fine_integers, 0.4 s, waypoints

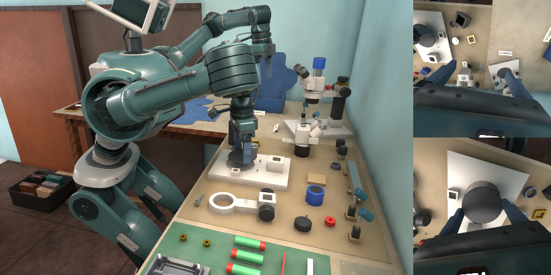R 352 -55 62, 5 1 -100, -25 97 0, 86. L 424 185 242, 13 -5 -99, 38 92 0, 110. Base. Camera 325 -852 472, -9 91 -41, 100 10 -1
35243,-5548,6168,-3917,30623,97,8648,42433,18543,24159,5889,29452,-411,11000,0,0,0

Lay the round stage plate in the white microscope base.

34763,-5490,4700,-4696,31018,11,8271,42449,18568,24123,5890,29452,-411,11000,-9,1,1
